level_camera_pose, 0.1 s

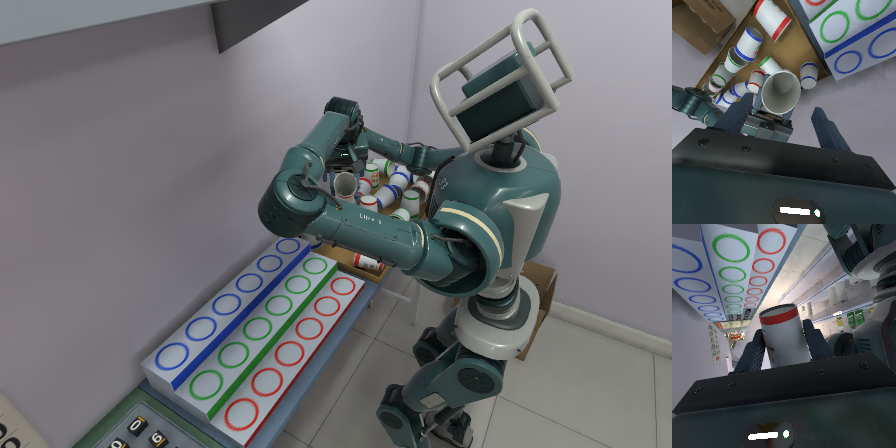R 19 603 937, 0 55 -83, 100 2 1, 51. L 14 515 894, 2 91 41, -99 7 -13, 82. Base. Camera 1703, 0 60 80, 100 1 0
R505651484500555417600502501051 L503629474502591541401507487082 B500500500

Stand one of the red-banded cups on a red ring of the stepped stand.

R505648483499553415600501500050 L505629474502591542401508488082
